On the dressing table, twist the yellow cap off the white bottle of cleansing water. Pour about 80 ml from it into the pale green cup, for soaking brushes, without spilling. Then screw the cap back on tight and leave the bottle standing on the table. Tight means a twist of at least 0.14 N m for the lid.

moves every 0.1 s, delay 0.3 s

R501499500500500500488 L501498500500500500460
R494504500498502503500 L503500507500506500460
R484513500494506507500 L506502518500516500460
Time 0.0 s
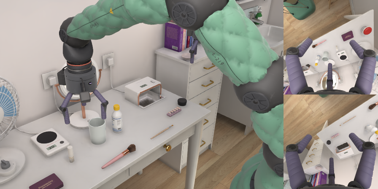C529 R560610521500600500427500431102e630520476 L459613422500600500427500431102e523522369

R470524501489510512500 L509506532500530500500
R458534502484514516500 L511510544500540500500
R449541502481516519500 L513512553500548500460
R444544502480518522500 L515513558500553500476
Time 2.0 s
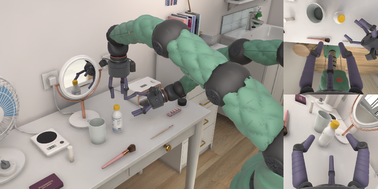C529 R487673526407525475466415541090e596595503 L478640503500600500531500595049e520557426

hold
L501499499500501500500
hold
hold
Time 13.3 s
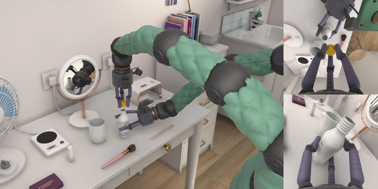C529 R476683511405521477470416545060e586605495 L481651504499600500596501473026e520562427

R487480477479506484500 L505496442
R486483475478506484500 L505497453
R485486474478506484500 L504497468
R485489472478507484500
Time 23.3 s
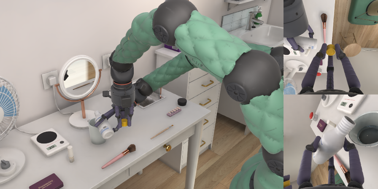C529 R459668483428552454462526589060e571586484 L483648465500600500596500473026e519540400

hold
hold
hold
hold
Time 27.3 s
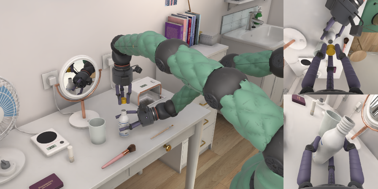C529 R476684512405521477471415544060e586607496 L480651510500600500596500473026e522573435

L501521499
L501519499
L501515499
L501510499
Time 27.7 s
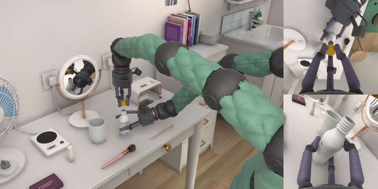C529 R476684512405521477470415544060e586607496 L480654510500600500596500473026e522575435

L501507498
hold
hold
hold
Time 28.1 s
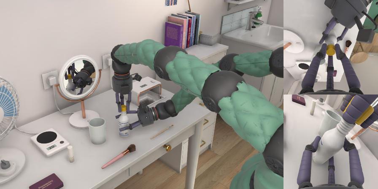C529 R476684512405521477470415544060e586607496 L480661511500600500596500473026e522578436

hold
L501502499
L501506499500502500500
L501506499500512500500
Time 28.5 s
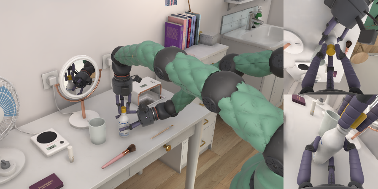C529 R476684512405521477470415544060e586607496 L480663510500600500596500473026e522579436

L501503499500525500500
L501500499501544500500
L501500499501559500500
L501500499501568500500
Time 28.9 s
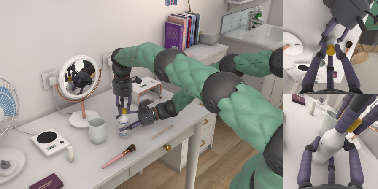C529 R476684512405521477470415544060e586607496 L480665510500600500595500470026e522580436

L501500499500572499500
L501500499500573499500
L501500499500574499500
R501499498500500501500 L501500498501573500500
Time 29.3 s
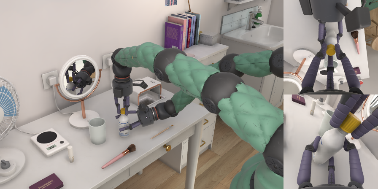C529 R476684512405521477470415544060e586607496 L480665511500600500561500421026e522580436

L501500498501573500500
L501500498501573499500
L501500499500574499500
L501500499500574499500
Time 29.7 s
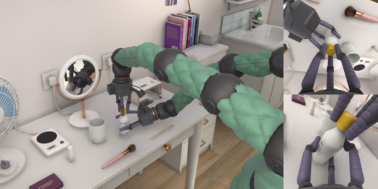C529 R476684512405521477470415544060e586607496 L480665511500600499480499402026e521580437

L501500499500573500500
L501500498500573500500
L501500498500573500500
L501500498500574499500
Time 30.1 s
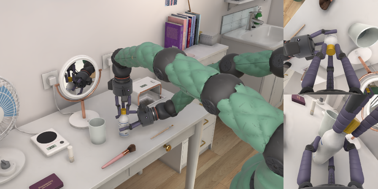C529 R476684512405521477470415544060e586607496 L480665511500600500412500452026e521580437

L501500499500574499500
L501500499500573499500
L501500498501573500500
L501500498501573500500
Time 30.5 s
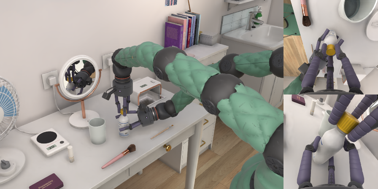C529 R476684512405521477471415544060e586607496 L480665511500600500406500535026e521579437

L500500498501574500500
L500500499500574499500
L500500499500570500500
L501499499500555500500
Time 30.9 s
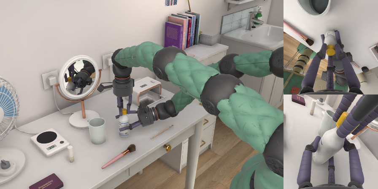C529 R476684512405521477471415544060e586607496 L480665511500600500465500594026e521579436

L501499499500537500500
R501499498 L501499499500520500500
hold
L501499498
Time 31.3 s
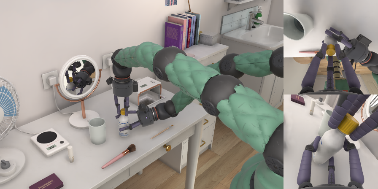C529 R476684512405521478471415545060e586607496 L480665511500600500543500590027e521579437

hold
hold
R501499498500498500530 L501499498500502500522
hold
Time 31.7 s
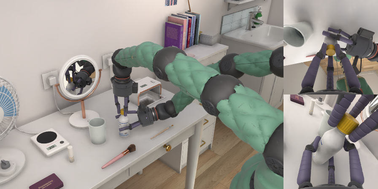C529 R476684512405521479471415545060e586606496 L480665511499600500557501582027e521579437

hold
hold
hold
hold
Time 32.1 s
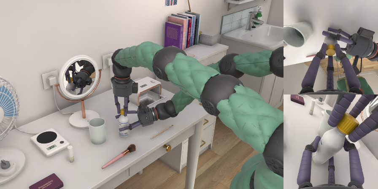C529 R476684512405521478471415545064e586606496 L480665511499600500558500582026e521579437

hold
hold
R506497500 L501492499
R515496503 L501482499
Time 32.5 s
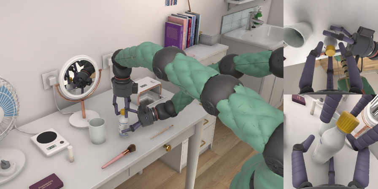C529 R476684512405521477471415544091e586607496 L480666511500600500559501581049e521579437

R528493506 L501466498
R539487509 L501452495
R546481510 L502443490
R547474510 L501440483
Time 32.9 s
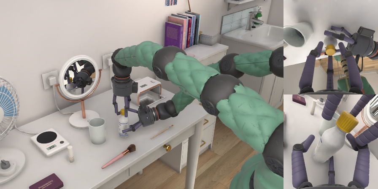C529 R477684512405521477471415544091e587606497 L480664511500600500559501581049e521578436

R541473509 L502447480
R532477507 L501458481
R521484504 L502473487500500499500
R511491502 L501486492
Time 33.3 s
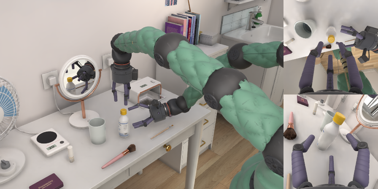C529 R491679515405521478471415544091e596597502 L480647508499600500559501581049e522566433

hold
L500497498
hold
hold
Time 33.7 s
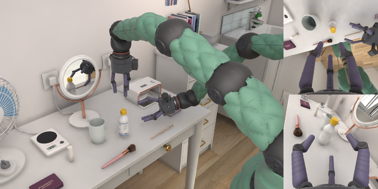C529 R500673517405521477471415544091e603589505 L480636504500600500559500581049e522557428

hold
hold
R499499498
hold
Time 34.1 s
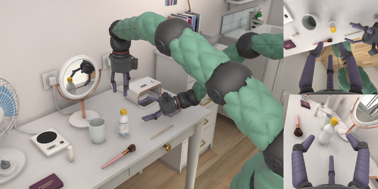C529 R500673518405521477471415544091e603589505 L480635503500600500559500581049e522557427

hold
R500498499
hold
hold
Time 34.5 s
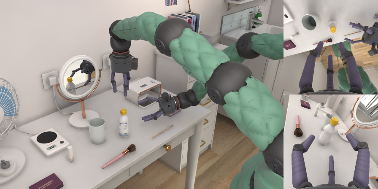C529 R500673517405521477471415544091e602589505 L480635503500600500559500581049e522557427

hold
hold
hold
hold
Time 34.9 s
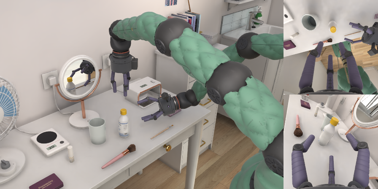C529 R500673517405521477471415544091e602589505 L480635503500600500559500581049e522557427

hold
hold
hold
hold
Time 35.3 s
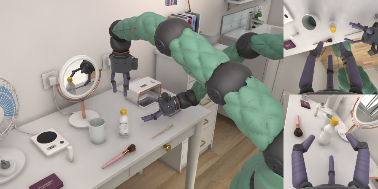C529 R500673517405521477471415544091e602589505 L480635503500600500559500581049e522557427

hold
hold
hold
hold
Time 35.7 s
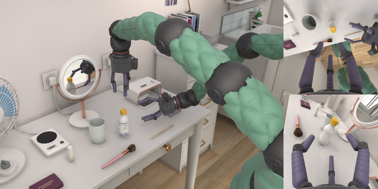C529 R500673517405521477471415544091e602589505 L480635503500600500559500581049e522557427

hold
hold
hold
hold
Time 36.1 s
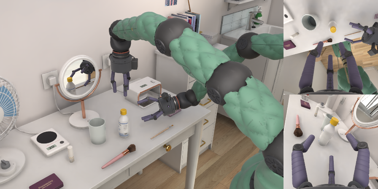C529 R500673517405521477471415544091e602589505 L480635503500600500559500581049e522557427

done
